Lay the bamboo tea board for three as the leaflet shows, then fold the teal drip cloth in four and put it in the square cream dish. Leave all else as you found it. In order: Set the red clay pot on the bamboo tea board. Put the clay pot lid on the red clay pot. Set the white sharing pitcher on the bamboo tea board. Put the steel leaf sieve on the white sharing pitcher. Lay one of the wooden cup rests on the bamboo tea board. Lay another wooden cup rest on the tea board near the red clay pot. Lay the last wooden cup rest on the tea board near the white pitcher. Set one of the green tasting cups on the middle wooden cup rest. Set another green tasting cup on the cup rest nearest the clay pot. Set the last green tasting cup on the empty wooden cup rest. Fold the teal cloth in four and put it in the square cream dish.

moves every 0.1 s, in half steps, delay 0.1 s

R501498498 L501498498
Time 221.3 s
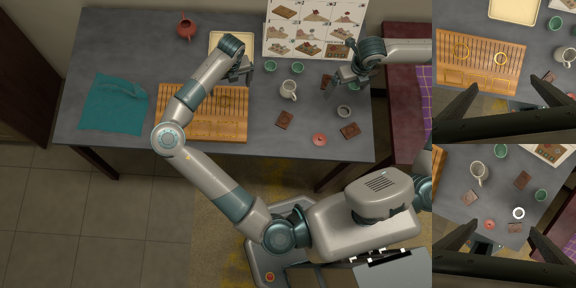C572 R611805401500600500596500526128e695750398 L506809408500600500596500526128e460753337

B503503496
B510511485
B520521470
B530531457
B538538447
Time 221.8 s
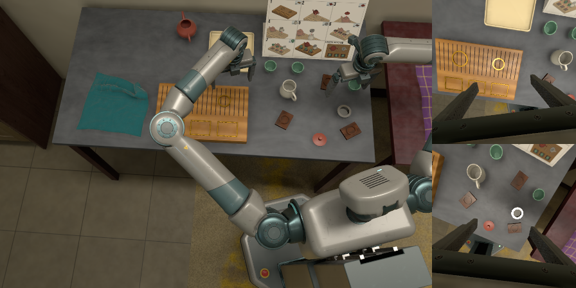C572 R612805405500600500598500519128e695750395 L509808420500600500598500519128e456753354

B543542441
B544543439
B542541441
B537536447
B530529457
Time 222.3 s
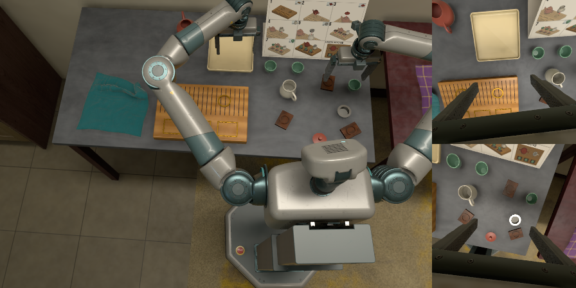C572 R614805418500600500600500497128e693750389 L515809454500600500600500497128e451753400

B520521470
B510511485
hold
hold
hold
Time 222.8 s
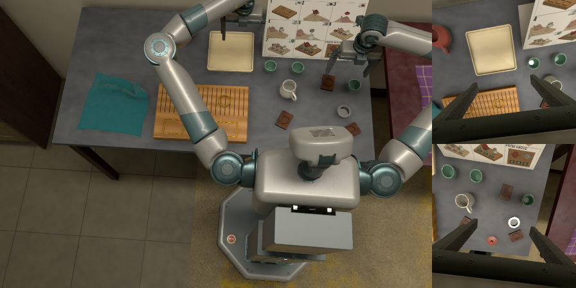C572 R615805420500600500600500492128e693750388 L519808462500600500600500492128e451753412

hold
hold
hold
hold
hold
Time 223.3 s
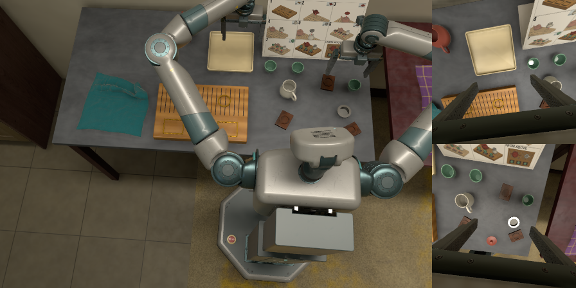C572 R615805421500600500600500492128e693750388 L519809462500600500600500492128e451753412

hold
hold
L487506509502498500489
L471516520502496500500
L448528539506492500500
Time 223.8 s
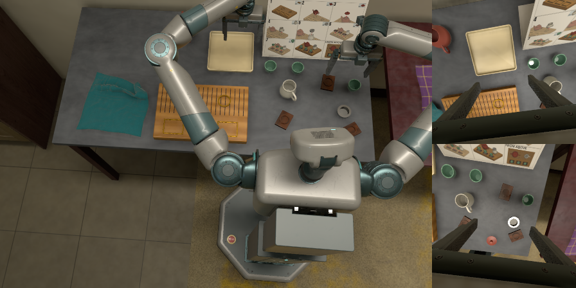C572 R615805420500600500600500492128e693750388 L518810463500600500600500493117e451754412

L429540556508490498500
L414548569510486499500
L405554577510486501500
L399556578510484501500
L399556580510486501500e480534495
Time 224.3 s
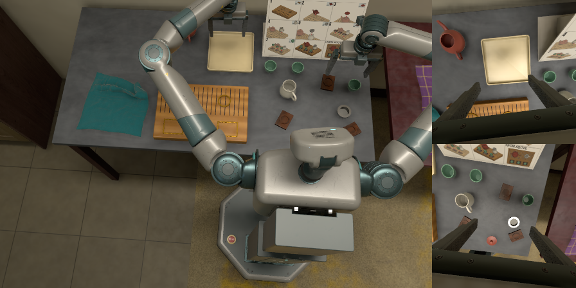C572 R615805420500600500600500492128e693750388 L504818475500600505600500500117e446759410

L399556580512486501500
L399556580512486503500
L399556580512484503500
L399556580512484503500
L397556580512484503500
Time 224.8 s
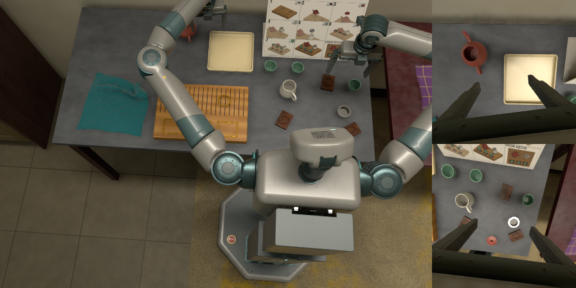C572 R615805420500600500600500492128e693750388 L481831493499599512599500512117e442768410

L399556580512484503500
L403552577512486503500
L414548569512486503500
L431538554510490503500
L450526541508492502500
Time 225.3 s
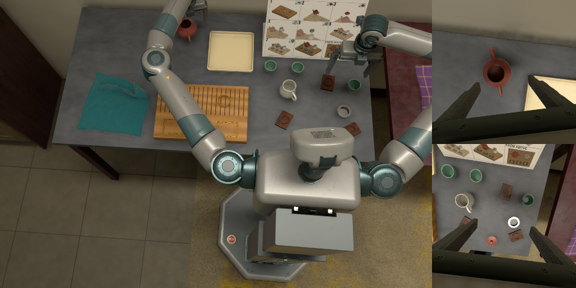C572 R615805420500600500600500492128e693750388 L462842508496598518598500521117e445775413

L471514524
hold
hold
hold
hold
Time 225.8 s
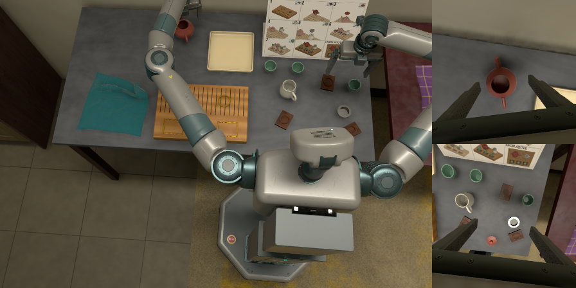C572 R615805420500600500600500492128e693750388 L458844512495598520597500523117e446777414

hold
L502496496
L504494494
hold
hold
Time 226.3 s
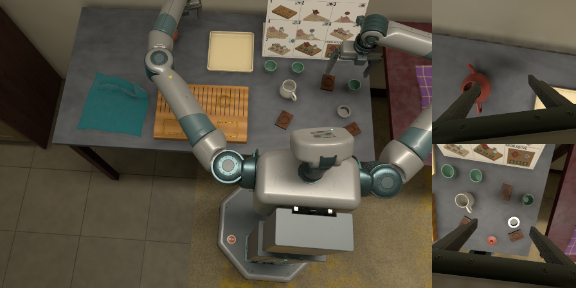C572 R615805420500600500600500492128e693750388 L459844511495598520597500523117e446776414

hold
hold
L486496493
L469496488
L443496479500498500500
L423498473
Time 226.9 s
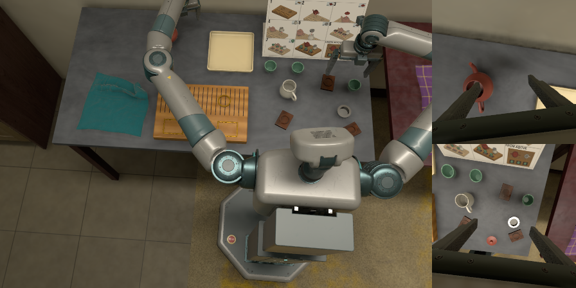C572 R615805420500600500600500492128e693750388 L456844511495598520597500523117e445776413

L414498469
L414498469500498500500
L429498474
L447498479
L469498486
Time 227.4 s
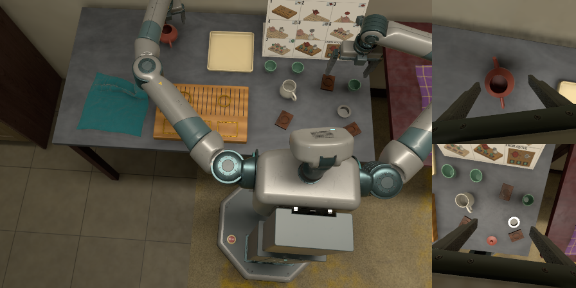C572 R615805420500600500600500492128e693750388 L439844505495598520597500524117e436777406

hold
hold
hold
hold
L502510498500496500500
L504524496
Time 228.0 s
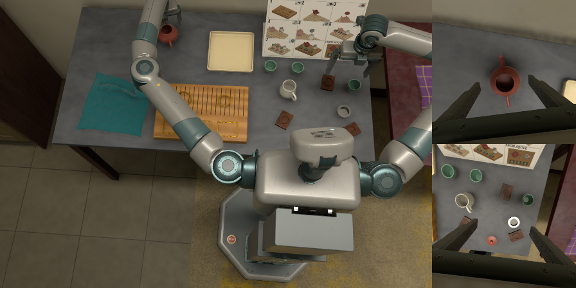C572 R615805420500600500600500492128e693750388 L437844504495598520597500525117e435777405

L504548496500496500500e508518508
L502564496
L502568498
L502564498
L502550498
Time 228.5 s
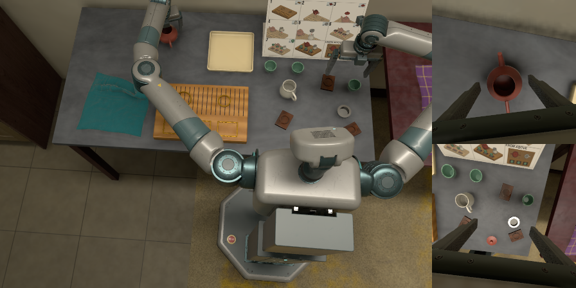C572 R615805420500600500600500492128e693750388 L437856504495598520596500527117e435782406

L502534496
L502518498
hold
hold
L500498496502500500497
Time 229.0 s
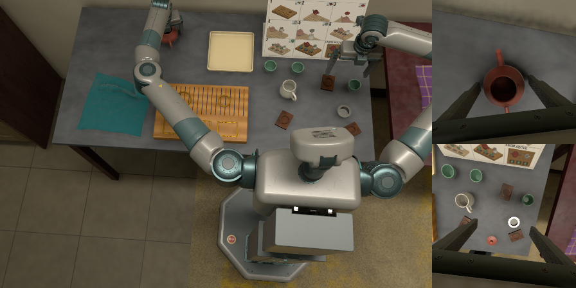C572 R615805420500600500600500492128e693750388 L437861504495598520596500527117e435784406

hold
hold
hold
L502496498
L502496498500500500464
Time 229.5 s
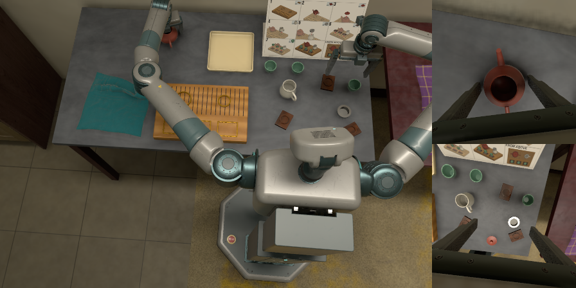C572 R615805420500600500600500492128e693750388 L437861504495598521596500527114e434784406

hold
hold
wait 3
R508506498500494500460 L505484488500496502500
R516514499500488500460 L507470476500490502500
R530526498500480500460 L513460451500478500500
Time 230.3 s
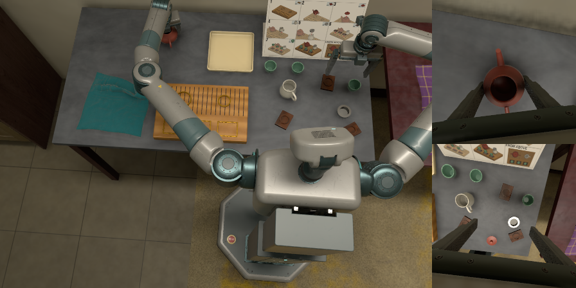C572 R615806421500600500600500493105e693750388 L437861504494598520596500528091e434783405

R540536498500472500500 L518458425500468500500
R548546499500464500500 L524462403500460498500
R554552501500460500500 L524468391500456500500
R556554501500458500500 L527472387500454498500
R556556501502458500500 L529476385498452498500
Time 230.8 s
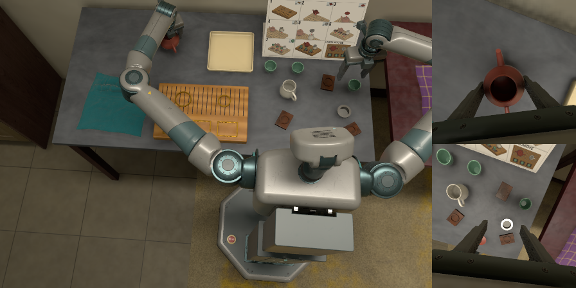C572 R624814421500600499599500515080e700759384 L441854488489598519587500550091e422779392

R554552501502460500500 L529476383498452498500e459486446
R548546501502464500500 L529476383498452500500e465486450
R538536500500472500500 L527476383498452500500e467488450
R528526500500480500500 L527476383498450500500e471492454
L527478381498450500500
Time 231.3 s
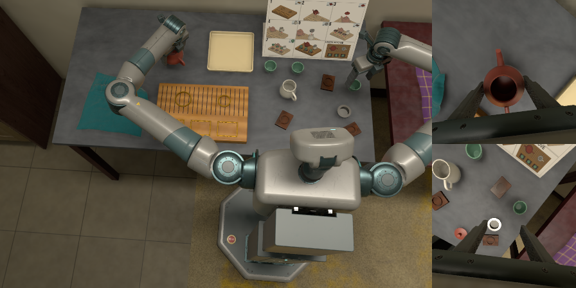C572 R633823421500600500593500538080e706766379 L446850468484598515568500573091e415777383

L529478383500450500500
L529478383500452498500
R502500498 L529478383500452498500
L527480383498452498500
L529486383498452500500
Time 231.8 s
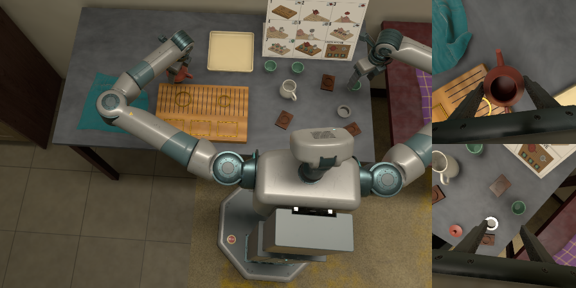C572 R634825422500600500591500542080e707767378 L452846442480598509537499593091e408777372

L526496389498454500500
L526506397498458500500e489504477
L521520421498468500500e491504483
L513526449498478500500e496506494
L508524472e498506498
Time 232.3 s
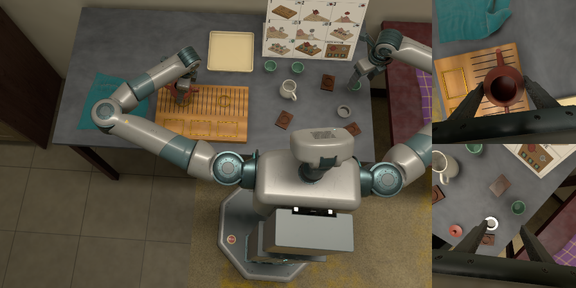C572 R635825422500600500591500542080e707767378 L456846424479598504511499599091e406778367

Le502500502
hold
hold
hold
hold
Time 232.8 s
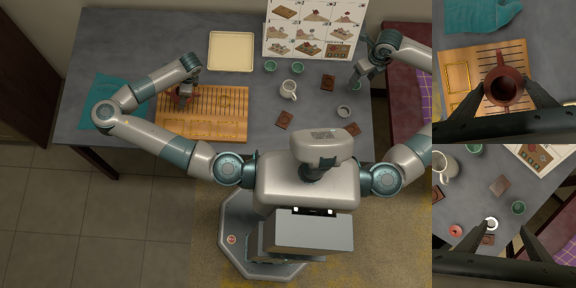C572 R635825422500600500591500542080e707768378 L457849421479598502506500600091e405778366

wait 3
R502498496
hold
hold
L498504498
L496512498
L496516498
L498516498
hold
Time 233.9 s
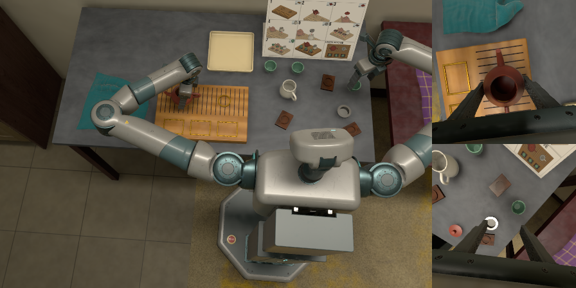C572 R635825422500600500591500542080e707768378 L457851421479598502506500600091e405779366

hold
hold
L502498498500500500520
L502496498
L502488498
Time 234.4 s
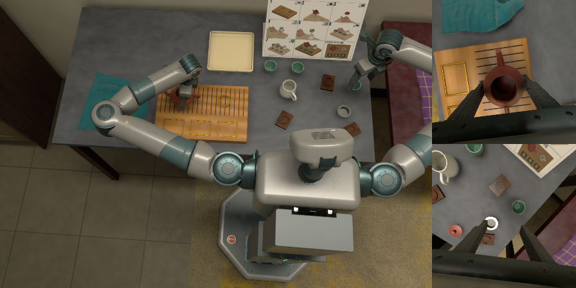C572 R635825422500600500591500542080e707768378 L457852421479598502506500600111e405779366

L500476498
L500454498
L502434498
L514428497500502498500
L532436494500504498500
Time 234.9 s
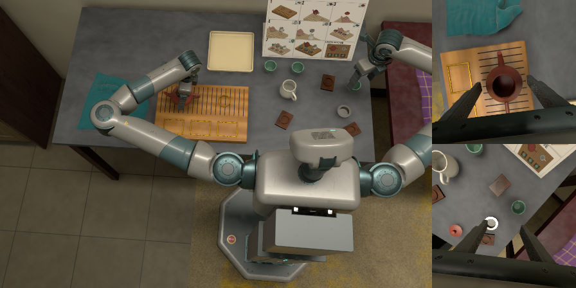C572 R635825422500600500591500542080e707768378 L457845420479598502506500600111e405778366

L569456492500510498500
L603476488498514496500
L631492486498518496500
L645504482498518494500e566472606
L649510481498520494500e578474613
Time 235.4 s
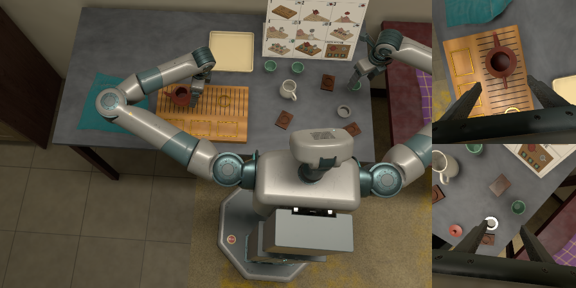C572 R635825422500600500591500542080e707768378 L477839419482598503515500599111e413772379

R500498496 L650514477498520494500e586476613
L650516473498520492500e596484612
R500498496500498500500 L650516469498520492460e606488610
R500498498 L650516465498522492460e614492607
L650516463496522492460e622494603
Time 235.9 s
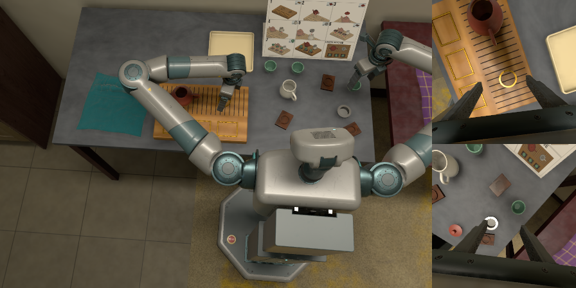C572 R635825421500600500590500543080e707767378 L507842414486599505529500596076e432768402

L649516459496522492466e631496596
L647516454496520492500
L645516452498520492500
L643516450498520494500
L643516446496522494500e654510565
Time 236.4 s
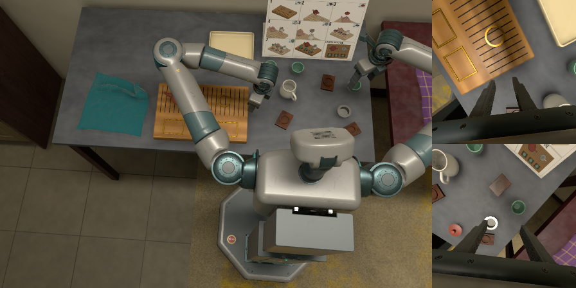C572 R635825422500600500590500543080e707767378 L536845406490599505542500591042e461768420

L641516444496522494500e655512555
L640514440496522492500e658512541
L640516438496520492500e654520533
L638516436496520492500e657520521
L636516436496520494500e654520513
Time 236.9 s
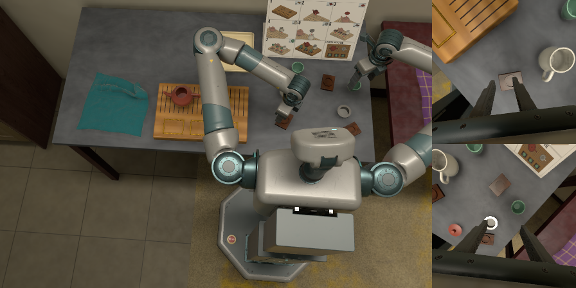C572 R635825422500600500590500543080e707767378 L562848395494600503554500584042e487769429

L636516434496520494500
L634514432496520494500
L628514431496520494500
L618512435496518494500
L595510445496516494500
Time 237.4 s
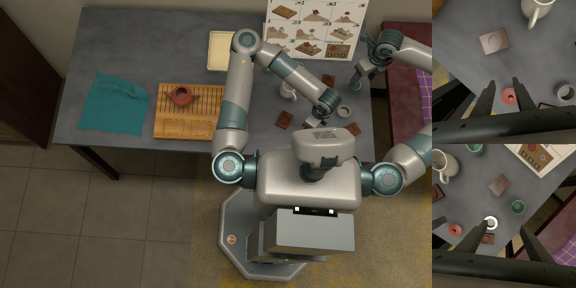C572 R635825421500600500590500543080e707767378 L590852382498600501565500576042e519773429

L568508460
L539504476498506496500
hold
hold
hold
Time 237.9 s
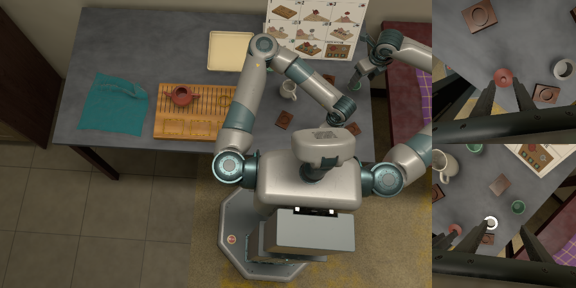C572 R635825422500600500590500543080e707767378 L601853376500600500570500572042e534776426

hold
hold
hold
L494500498
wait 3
L498498500
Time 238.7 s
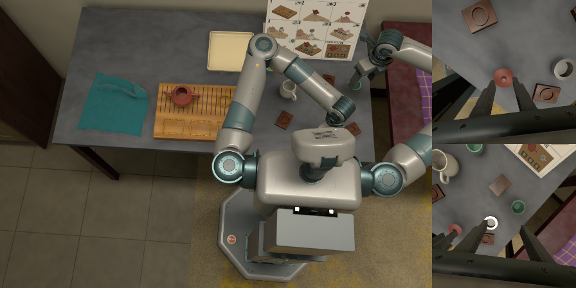C572 R635825421500600500590500543080e707767378 L601853376500600500570500572042e533776426

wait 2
L498516498
L498532496500502502500
L498542496
L498536496
L498524498
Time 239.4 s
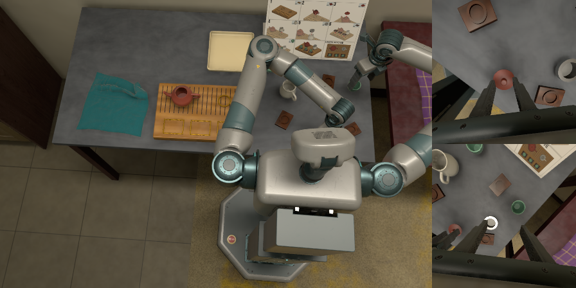C572 R635825422500600500590500543080e707767378 L601858376499600500570501571042e534779426

hold
hold
L498500498502500498496
hold
hold
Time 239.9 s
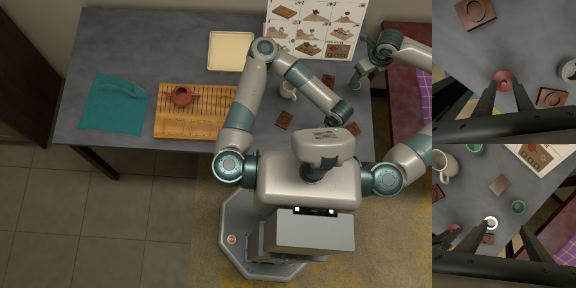C572 R635825422500600500590500543080e707767378 L601861376500600500570500571038e534781426

L498498498500500500500
hold
L498498500500500500462
hold
hold
hold
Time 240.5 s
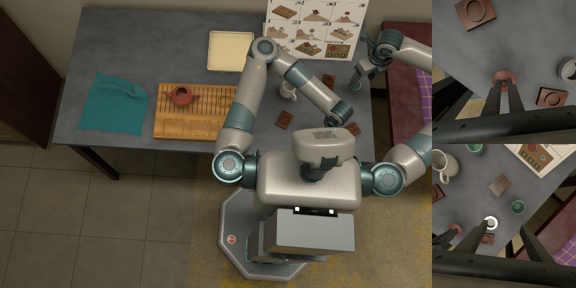C572 R635825422500600500590500543080e707767378 L601861376500600500571500571015e534781426

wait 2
L494480500
L484462505
L459446520
L430440536
L401446552e377462521
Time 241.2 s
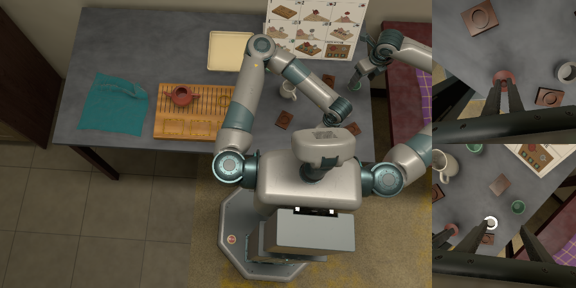C572 R635825421500600500590500543080e707767378 L598855378500600501571500571015e532778427

L384456559e357468518
L374464565e341470511
L370470563
L368472562
L366472558
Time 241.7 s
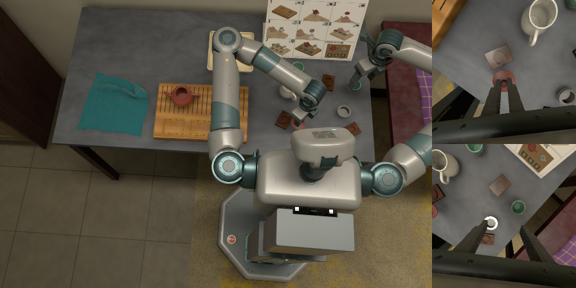C572 R635825422500600500590500543080e707767378 L574847390501600500571499571015e503771430

L364472556
L363472554
L363472552e333494446
L361472548e338494434
L361472546e344496425
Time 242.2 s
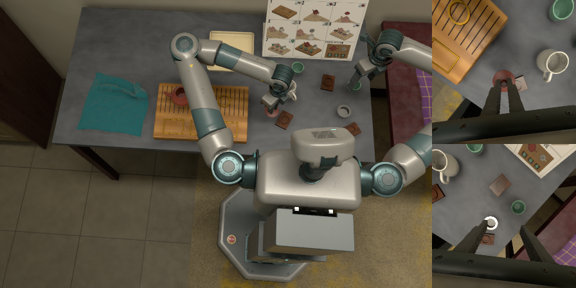C572 R635825422500600500590500543080e707767378 L547842402501600500571500571015e468770424

L359472544e349496413
L359472540
L360472538
L358472536
L358472532
